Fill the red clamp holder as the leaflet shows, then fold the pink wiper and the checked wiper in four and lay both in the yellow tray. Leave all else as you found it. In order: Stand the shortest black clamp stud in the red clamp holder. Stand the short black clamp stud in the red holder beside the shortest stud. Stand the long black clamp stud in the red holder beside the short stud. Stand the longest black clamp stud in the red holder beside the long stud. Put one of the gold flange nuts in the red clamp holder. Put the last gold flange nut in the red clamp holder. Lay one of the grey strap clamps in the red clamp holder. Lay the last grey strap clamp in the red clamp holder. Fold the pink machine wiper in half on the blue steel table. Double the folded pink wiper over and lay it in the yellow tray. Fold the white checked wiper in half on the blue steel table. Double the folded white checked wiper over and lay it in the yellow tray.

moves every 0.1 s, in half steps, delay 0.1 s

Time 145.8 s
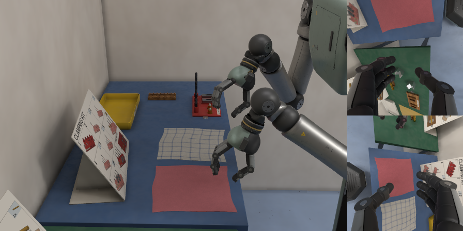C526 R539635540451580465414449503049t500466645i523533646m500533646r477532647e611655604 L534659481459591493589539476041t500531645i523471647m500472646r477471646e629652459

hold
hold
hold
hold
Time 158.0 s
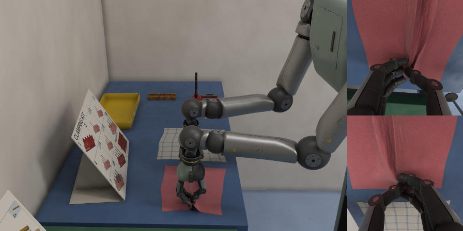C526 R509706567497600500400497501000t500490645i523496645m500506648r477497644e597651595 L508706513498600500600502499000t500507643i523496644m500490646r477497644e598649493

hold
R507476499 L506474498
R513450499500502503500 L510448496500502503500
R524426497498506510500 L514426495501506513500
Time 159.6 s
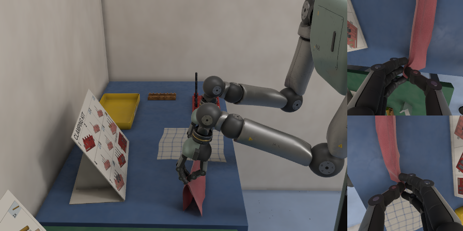C526 R513684565474597494404476516000t500490645i523496645m500506648r477497644e609655603 L504684511474596503595527485000t500507643i523496644m500490647r477498644e606653488

R437546510502500490500 L438544509499500490500
R435546511504500489500 L436544508498500489500
R434546513504500486500 L433546508499500487500
R437542510502500487500 L436542508501500489500
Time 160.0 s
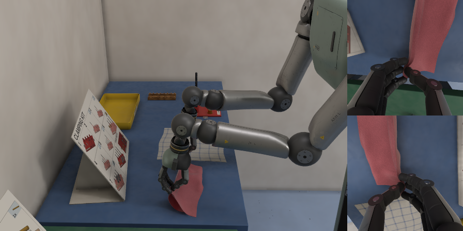C526 R499695567483599496402484515000t500490645i523496645m500506648r477497644e597651596 L490695513483598502597517485000t500507643i523496644m500490647r477499643e591646493

R443536510502500490500 L443536508501500492500
R453528510 L454526505499500496500
R464520508 L464518502
R483510505 L482508500
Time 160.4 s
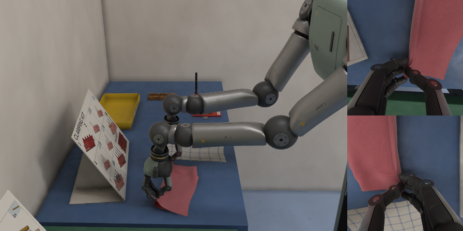C526 R487703569490599497402490515000t500490645i523496645m500506648r477497644e583644592 L478703515489599502598511485000t500507643i523496645m500490647r477499643e575634497

hold
hold
R503496500500500500500
hold
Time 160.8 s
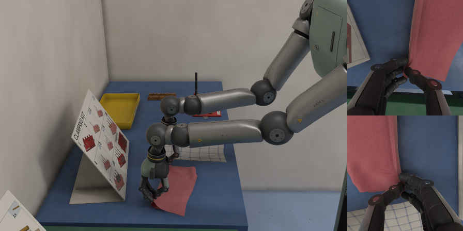C526 R485704569489599497402490515000t500490645i523496645m500506648r477497644e580642591 L477704516489599502598511485000t500507643i523496645m500490647r477499643e572631498

hold
hold
R501496502t500512494i500498499m500489495r500501500 L502494499i500502500m500508497r500499501
R500494503t500503497i500508501m500499498r500510502 L502492499t500502499i500494501m500500498r500491502
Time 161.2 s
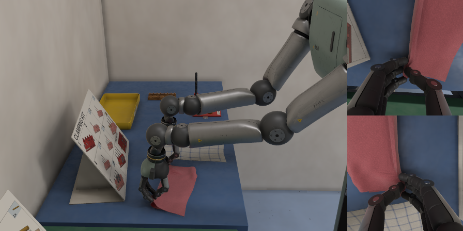C526 R485704569490599497402490515000t500490645i523496645m500506648r477497644e580642591 L477704516489599502598511485000t500507643i523496645m500490647r477499643e572631498

R500492503t500486500i500525503m500516499r500526504 L502492499t500517502i500480502m500486500r500483503
R503492503t500478500i500528502m500522499r500531503 L502492499t500524502i500475502m500482500r500471503
R501492502t500476501i500529501r500523501 L501492502t500525502i500481501m500483501
Rm500516499r500517499 L501492502i500486500m500486500r500483500
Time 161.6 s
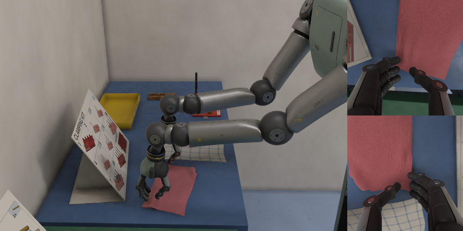C526 R485703570490599497402490515025t500478645i523518647m500521647r477521647e580642592 L476703515489599502598512485026t500522645i523478647m500478647r477479647e572631498

R500492500r500509500 L503492503
L501492502i500495500
R500490500501500502500 L501490502
R501488502r500501500 L501486502
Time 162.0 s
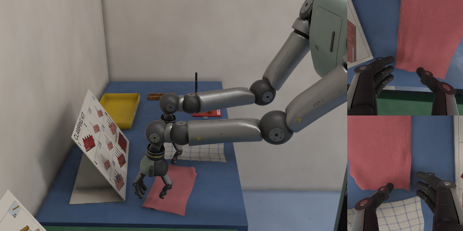C526 R485702570490599498402490515049t500466645i523532647m500532646r477532647e580642592 L476701516489599502598511485049t500534645i523468647m500467647r477467647e571631498

R500476500500498500500 L503474500
R502464496500494500500 L506462498500500503500
R505468488501482502500 L519462486501498504500
R510482478501470502500 L537468476501496504500
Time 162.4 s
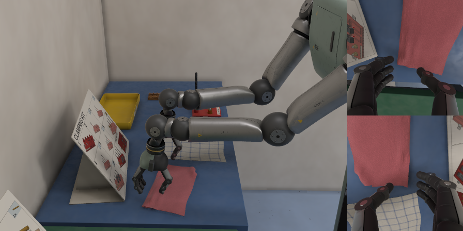C526 R484696569489599498401489511050t500465645i523533647m500533646r477533647e579642592 L476695516487599502598513485050t500535645i523467647m500467647r477467647e572632498

R515492468502458499500 L549470465501494507500
R515496463503450500500 L556470461501492507500
R517498461503446500500 L562472459501492507500
R518498463503446500500 L559474459501494507500
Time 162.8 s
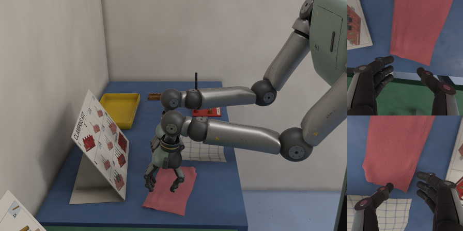C526 R487695562490599496403489478050t500465645i523533647m500533646r477533647e580642590 L487689508482598502598518490050t500535645i523467647m500467647r477467647e585642493

R517500464503446500500 L556476461501494507500
R514502464503448497500 L553476464501492507500
R512504465503448497500 L550480467502492506500
R511506467504448499500 L549484468501494504500
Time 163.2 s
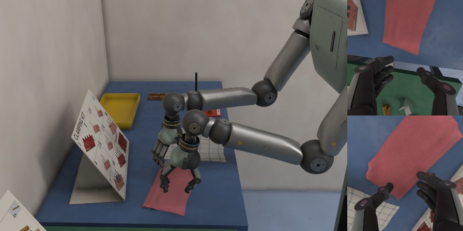C526 R490695554493600495420491441050t500465645i523533647m500533646r477533647e580641587 L499683499476597502597524496050t500535645i523467647m500467647r477467647e599650489

R511508470504448499500 L546488470500496506500
R509508471503446497500 L542488472500496506500
R509508471505446496500 L540490473500494506500
R509510471505448496500 L540490473500494506500
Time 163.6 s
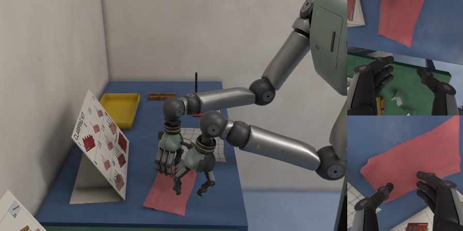C526 R492697547496600496450495413050t500465645i523533647m500533646r477533647e577639585 L508681492471596502596529500050t500535645i523467647m500467647r477467647e610654486

R508516472502450496500 L543490473500494506500
R507522475502458496500 L541488474500496506500
R507530486502474499500 L534490478498496504500
R505536496500490500500 L525492486500496503500
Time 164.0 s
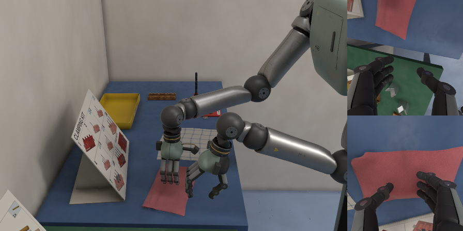C526 R493702541500600499483499402050t500465645i523533647m500533646r477533647e572635583 L517679486467594500594533503050t500535645i523467647m500467647r477467647e620656485

R503524503 L513494494
L504496499
hold
R501498502500500500500
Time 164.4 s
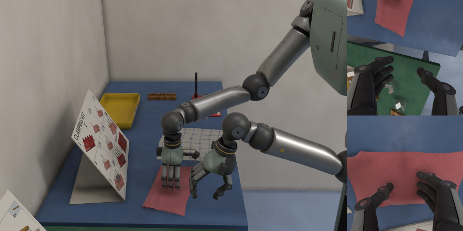C526 R493707541500600498485498401050t500465645i523533647m500533646r477533647e571634583 L519678484466594500594534505050t500535645i523467647m500467647r477467647e623656484

hold
hold
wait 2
L503498503
hold
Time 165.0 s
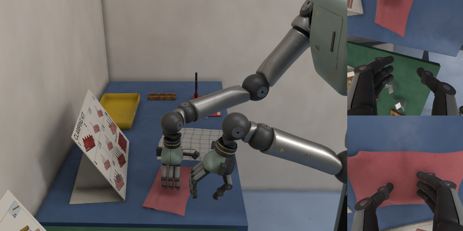C526 R493707541500600499485499401050t500465645i523533647m500533646r477533647e571633583 L519678484466594500594534505050t500535645i523467647m500467647r477467647e623656484

hold
hold
R503500500
R503504500
R501508502
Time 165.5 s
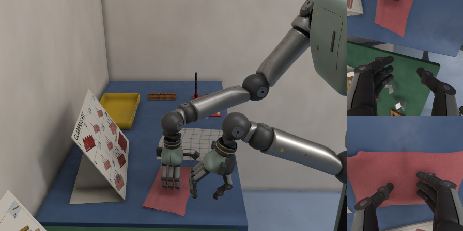C526 R493707541500600499485499401050t500465645i523533647m500533646r477533647e571633583 L519678485466594500594534505050t500535645i523467647m500467647r477467647e623656484

R503510503
R503510503
R503508500
R501508502
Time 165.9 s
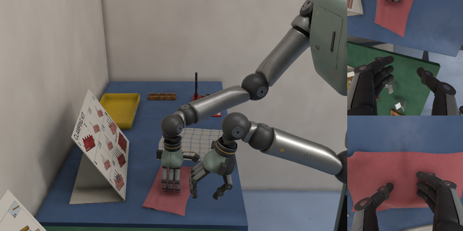C526 R493709541500600499485499401050t500465645i523533647m500533646r477533647e570633583 L519678485466594500594534505050t500535645i523467647m500467647r477467647e623656484

R504510502
R504510502i500501500
hold
Rt500501500
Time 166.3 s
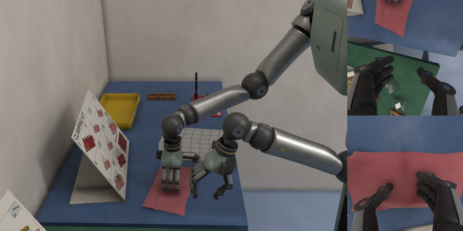C526 R493709541500600499485499401050t500465645i523532646m500533646r477532647e570632583 L519678485466594500594534505050t500535645i523467647m500467647r477467647e623656484

Rr500501500
Ri500502500
hold
Rt500503500i500497500m500497500r500497500
Rt500507500i500493500m500494500r500493500
Rt500510500i500490500m500490500r500490500
Rt500512500i500490500m500490500r500490500
Rt500505499i500499500m500499500r500498500
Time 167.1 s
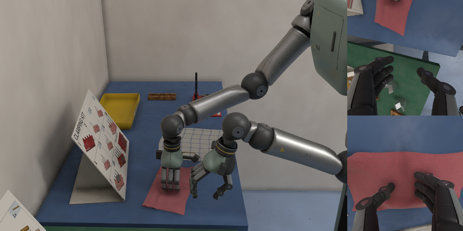C526 R493709541499600499485499401038t500470645i523526646m500526646r477526646e569632583 L519678485466594500594534505050t500535645i523467647m500467647r477467647e623656484

Rt500510498i500496499m500496499r500496499
Rt500513497i500494499m500494499r500494499
Rt500512497
R505508503i500495499m500495499r500495499
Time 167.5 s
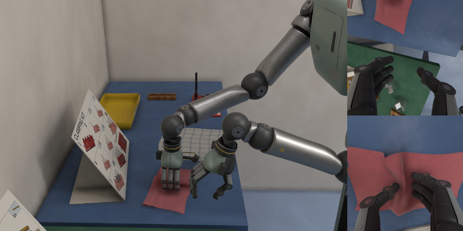C526 R493710540499600499485499401022t500481643i523520645m500520645r477520645e570632583 L519678485466594500594534505050t500535645i523467647m500467647r477467647e623656484

Rt500506498i500495499m500495499r500495499
R507510505t500505499i500496500r500495500
Rm500496500
Ri500497500
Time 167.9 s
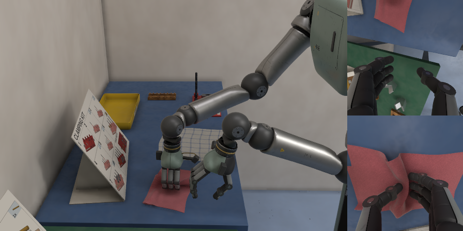C526 R493710540499600498485498401012t500487641i523515644m500517644r477515645e570632583 L519678485466594500594534505050t500535645i523467647m500467647r477467647e623656484

R505510506t500504499m500495500r500497500
Rt500505499i500497500
hold
Rm500496500r500498500
Rt500505499i500498500m500495500r500498500
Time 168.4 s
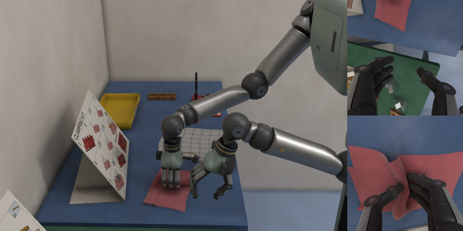C526 R493710540499600498485498401009t500488642i523512644m500515645r477512645e570632583 L519678485466594500594534505050t500535645i523467647m500467647r477467647e623656484

Rr500497500
R507512505i500498500
Rt500506498i500498500m500494499
Ri500498500r500498499
Ri500498500r500498500
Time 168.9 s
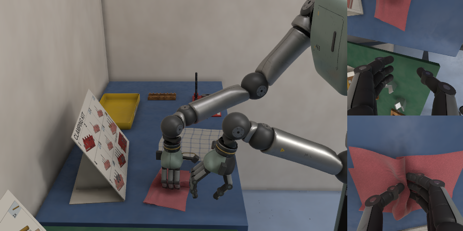C526 R493710540499600498485498401005t500490642i523510644m500513645r477510645e569632583 L519678485466594500594534505050t500535645i523467647m500467647r477467647e623656484

Rm500496500r500498500
hold
Rt500505499m500496500
R503500503500500500500i500498500r500498500
R505502506m500496500
R507502505502500499500t500505498i500498500m500495499r500497500
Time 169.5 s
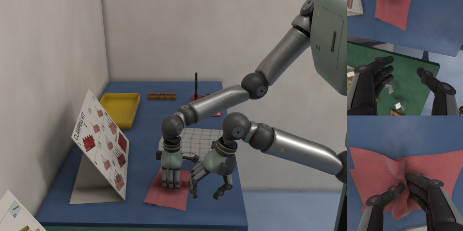C526 R493710540499600498485498401003t500491642i523509644m500512645r477509645e570632583 L519678485466594500594534505050t500535645i523467647m500467647r477467647e623656484

R508498503t500505498i500498500
R505492503t500506498i500498500m500494499r500497499
R505484503i500498500r500497499
R503484503
